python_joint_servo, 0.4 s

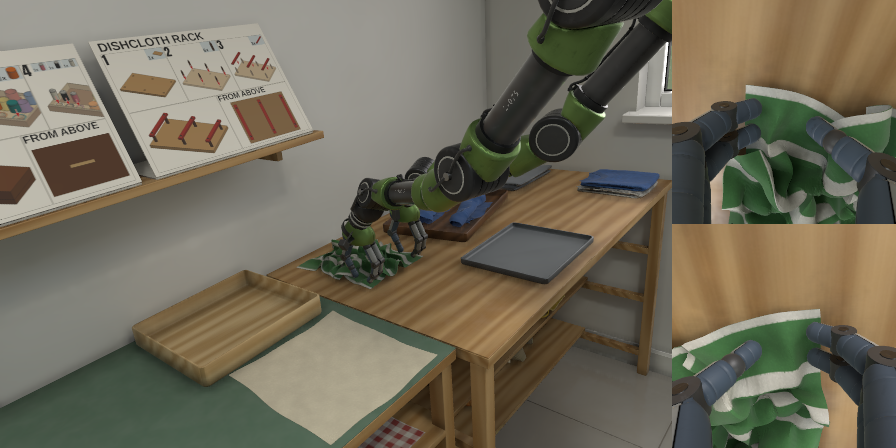R joints -12 32 47 -11 -40 -163, 696 -103 26, -2 0 -100, -100 -1 2, 36, tips 0 -27 146, 12 26 147, -12 26 147. L joints -15 35 42 -22 -42 -145, 699 81 26, -2 -1 -100, 99 14 -2, 36, tips 0 27 145, 12 -26 147, -12 -26 147. Torso joints 714. Base. Camera -183 953 635, 69 -63 -35, -70 -70 -12
right.servo_j([-0.212, 0.558, 0.814, -0.194, -0.707, -2.840])
right.gripper.move(0.036)
right.move_thumb(0.000, -0.027, 0.146)
right.move_index(0.012, 0.026, 0.147)
right.move_middle(-0.012, 0.026, 0.147)
left.servo_j([-0.264, 0.604, 0.734, -0.381, -0.731, -2.527])
left.gripper.move(0.036)
left.move_thumb(0.000, 0.027, 0.145)
left.move_index(0.012, -0.026, 0.147)
left.move_middle(-0.012, -0.026, 0.147)
torso.move(0.714)
base.move(0.000, 0.000, 0.000)

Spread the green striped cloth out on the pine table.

right.servo_j([-0.211, 0.570, 0.777, -0.199, -0.683, -2.834])
right.move_thumb(0.000, -0.028, 0.145)
left.servo_j([-0.264, 0.613, 0.699, -0.393, -0.706, -2.512])
